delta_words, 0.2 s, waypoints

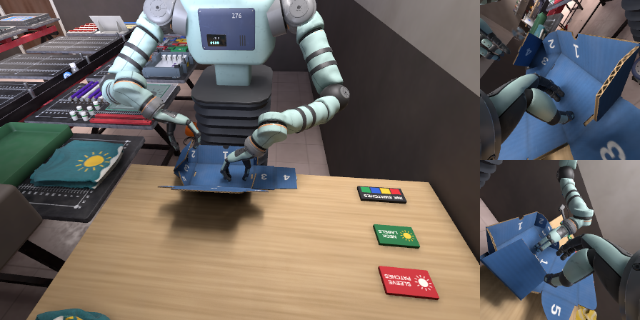R -164 427 575, 16 95 -27, 99 -17 -3, 42, tips 13 12 105, 17 67 105, 4 67 105. L -24 546 567, -2 99 -14, 99 1 -10, 33, tips 13 -18 104, 18 -64 105, 3 -63 105. Base. Camera 562, -2 64 76, 100 3 0

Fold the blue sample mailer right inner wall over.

R right 1 down 1 near 1 tipaway 0 open 7t500496500i500504500m500504500 L down 3 ccw 1 tipright 7 open 6t499504500i501495501m500497500 B500500500
